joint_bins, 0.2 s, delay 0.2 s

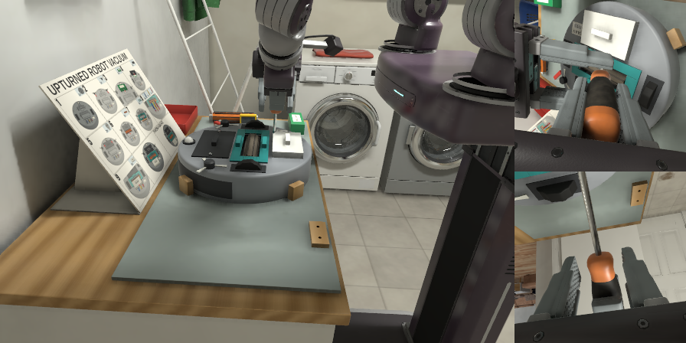R joints -6 1 65 90 74 47 -147, 371 -1 216, 3 71 -70, -100 2 -2, 46. L joints -3 17 28 115 70 45 -61, 369 26 241, -1 -66 -75, 1 75 -66, 30. Torso joints 790. Base. Camera 389 731 436, 2 -89 -46, -100 -4 3

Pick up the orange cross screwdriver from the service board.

139 120 121 137 114 135 134 126 128 128 128 128 128 128 128 56 128 128 128 128
